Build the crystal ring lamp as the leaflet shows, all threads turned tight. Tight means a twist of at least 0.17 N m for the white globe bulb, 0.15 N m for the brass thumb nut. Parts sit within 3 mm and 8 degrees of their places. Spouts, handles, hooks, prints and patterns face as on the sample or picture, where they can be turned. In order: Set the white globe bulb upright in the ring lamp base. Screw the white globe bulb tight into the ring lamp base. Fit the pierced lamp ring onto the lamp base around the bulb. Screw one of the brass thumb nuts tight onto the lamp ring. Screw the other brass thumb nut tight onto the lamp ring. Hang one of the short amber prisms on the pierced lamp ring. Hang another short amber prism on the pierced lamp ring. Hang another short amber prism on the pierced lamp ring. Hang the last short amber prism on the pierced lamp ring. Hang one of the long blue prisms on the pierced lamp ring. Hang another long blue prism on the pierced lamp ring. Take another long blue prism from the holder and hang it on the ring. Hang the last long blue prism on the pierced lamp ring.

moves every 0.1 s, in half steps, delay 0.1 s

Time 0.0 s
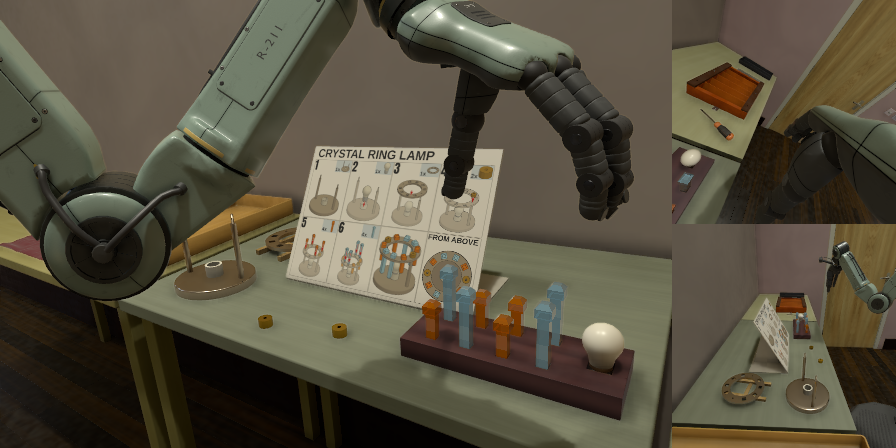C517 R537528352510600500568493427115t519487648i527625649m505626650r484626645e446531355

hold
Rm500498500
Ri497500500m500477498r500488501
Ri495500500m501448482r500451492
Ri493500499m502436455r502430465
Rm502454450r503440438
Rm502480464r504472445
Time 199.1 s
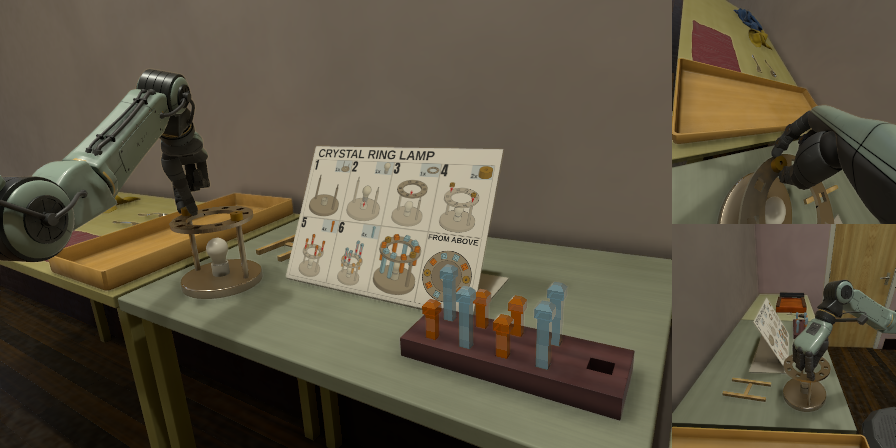C517 R416560497500600500487500599000t506542649i534568650m508554584r486550575e399535392

Rt511506498i494494497
Rt512507498i494494497
Rt512508498i494493497
Rt511509497i495492497
Rt509510497
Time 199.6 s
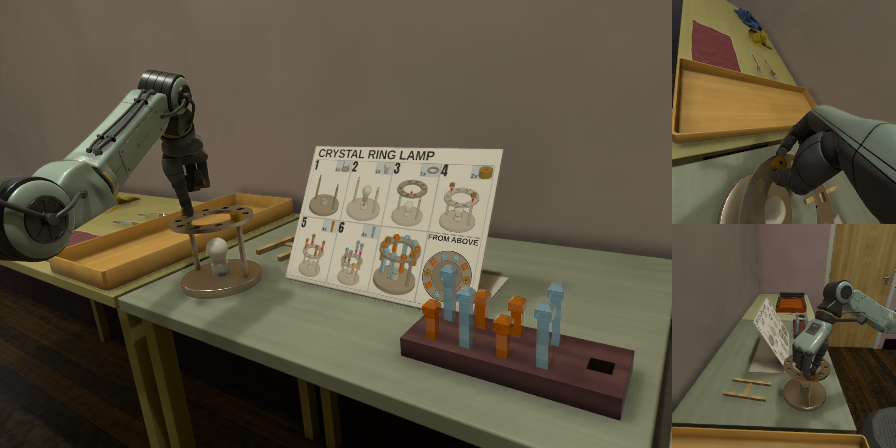C517 R416560497500600500487500599008t516536649i525573650m508554584r486550575e399535392

Rt503499499i497501499
Rt501497500i499504500
Rt500496500i500505500
Rt496498500i504503500
R500500500t490501500i510499500
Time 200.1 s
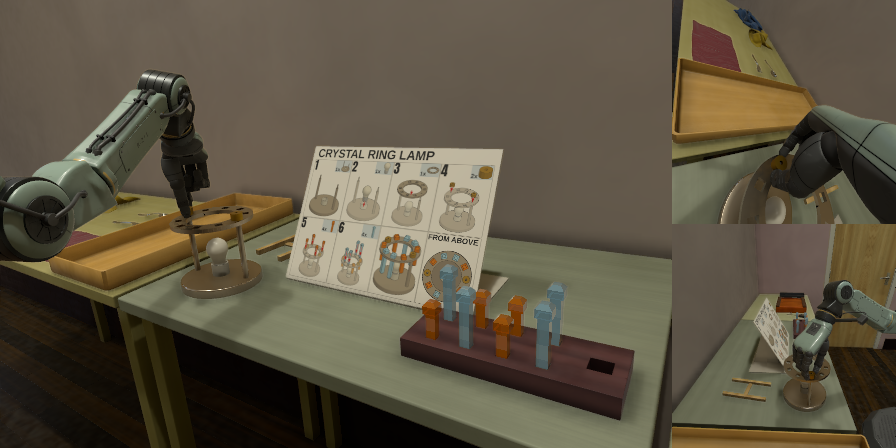C517 R416560497500600500487500599014t520533648i522578650m508554584r486550575e399535392

Rt485506500i514494500
Rt486508500i513492500
Rt494509499i506492499
Rt502509499i498491498
Rt508510499i494490498
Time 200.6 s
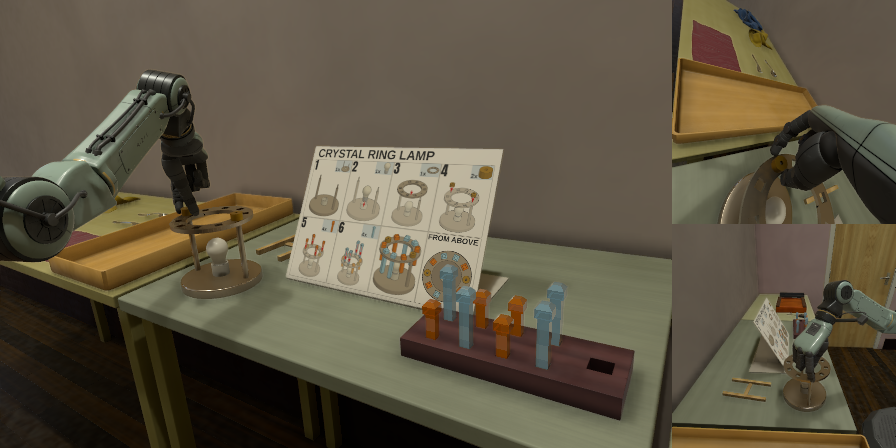C517 R416561497500600500487500599002t503541648i538569649m508554584r486550575e399535392

Rt510507500
Rt509506500i496494498
Rt509506499i495494497
Rt509506498i494494497
Rt510506498i494494497
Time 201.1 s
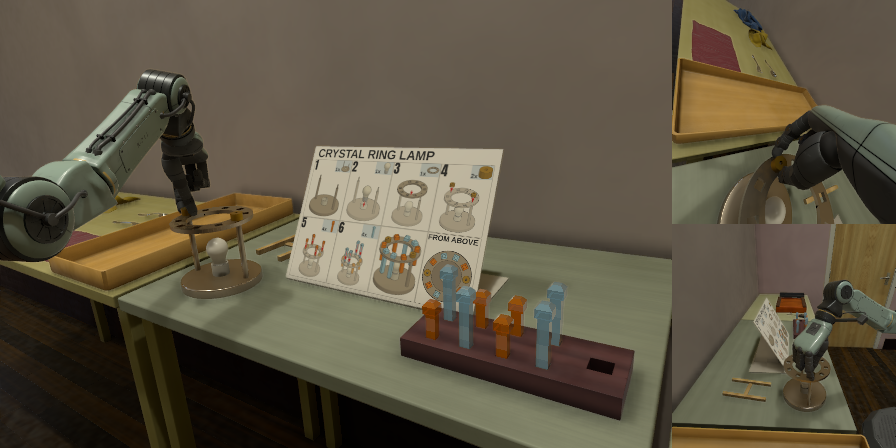C517 R416560497500600500487500599002t508541649i533569650m508554584r486550575e399535392

Rt511507498i494494497
Rt511508497i494493497
Rt511509497i494492497
Rt510510497
Rt504500500i496501500
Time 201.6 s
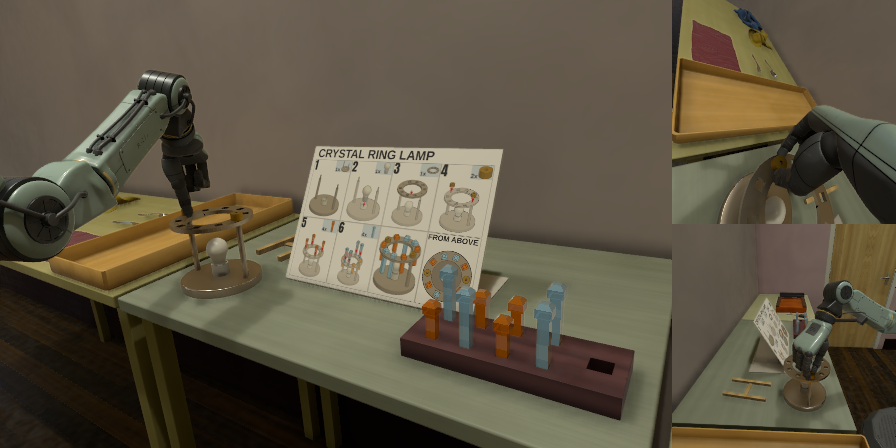C517 R416561497500600500487500599008t517536649i523573650m508554584r486550575e399535392

Rt502498500i499503500
Rt501496500i500505500
Rt498497499i502503499
Rt492499499i507501500
Rt487504499i513496500
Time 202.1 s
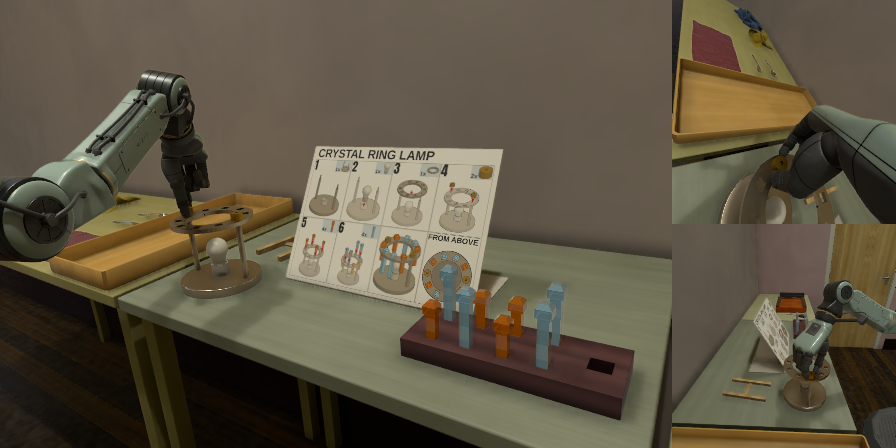C517 R416561497500600500487500599015t518532648i523578649m508554584r486550575e399535392

Rt485508500i514493500
Rt490509500i509492500
Rt498509500i501492499
Rt506510499i495490498
Rt509510499i494490497
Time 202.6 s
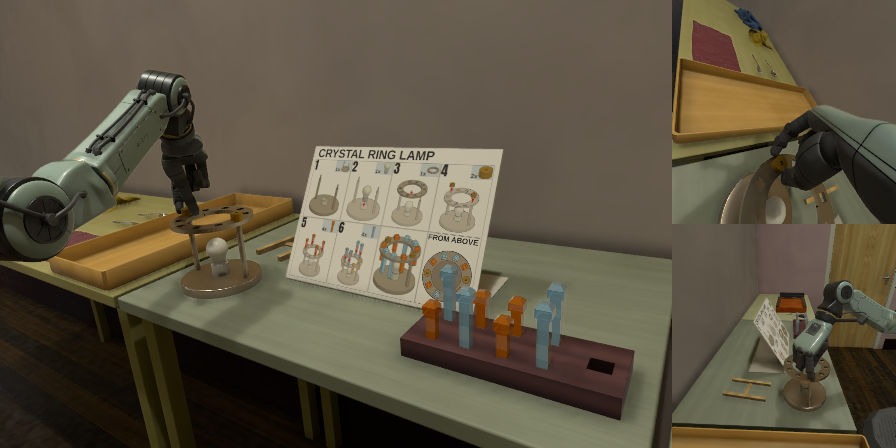C517 R416561497500600500487500599000t503542648i537568649m508554584r486550575e399535392

Rt509506500i495493498
Rt509505500i496494498
Rt510505499i496494497
Rt510505498i494494497
Rt511506498i494494497
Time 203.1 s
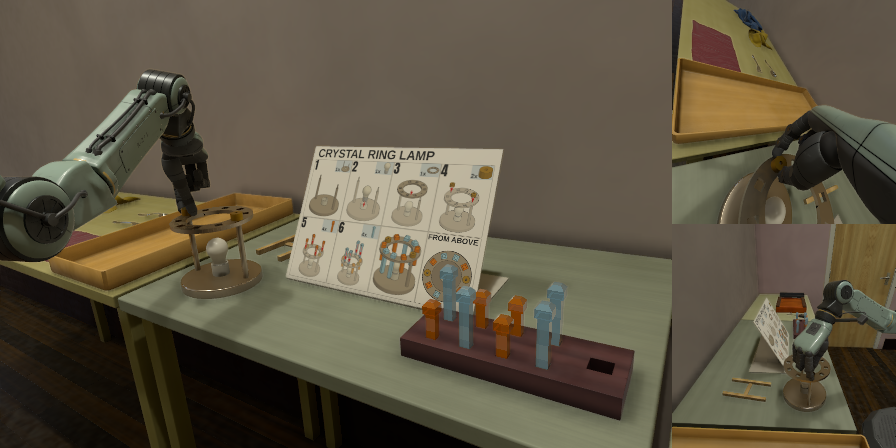C517 R416560497500600500487500599001t507541649i533569650m508554584r486550575e399535392

Rt511507498i493493497
Rt511508497i494493497
Rt511509497i495492497
Ri497491497
Rt504499500i498502500
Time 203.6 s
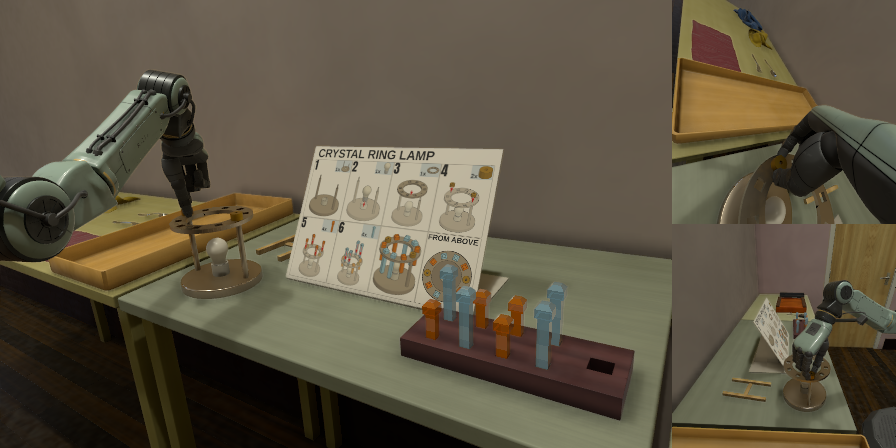C517 R416561497500600500487500599009t517536648i523573650m508554584r486550575e399535392

Rt501496500i499505500
Ri501505500
Rt495498500i505502500
Rt489502500i511498500
Rt485507500i514494500
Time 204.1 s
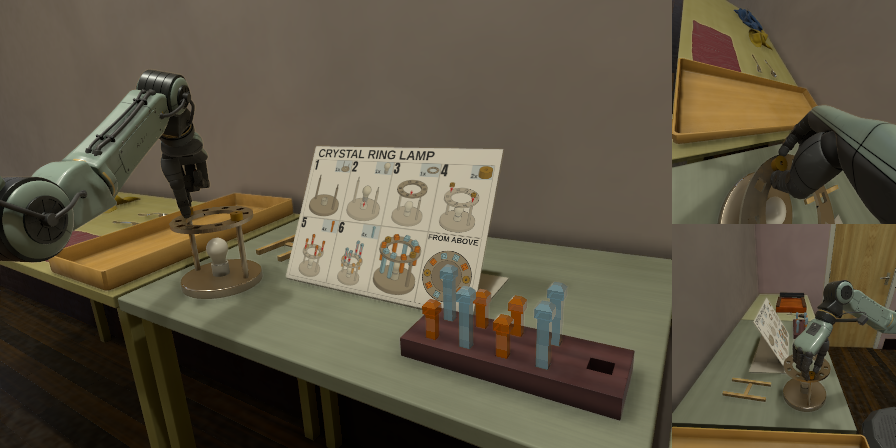C517 R416561497500600500487500599015t517532649i525578650m508554584r486550575e399535392

Rt487508500i512492500
Rt495509499i505492499
Rt504510499i498490498
Rt509511498i494489497
Rt509506500i494493498
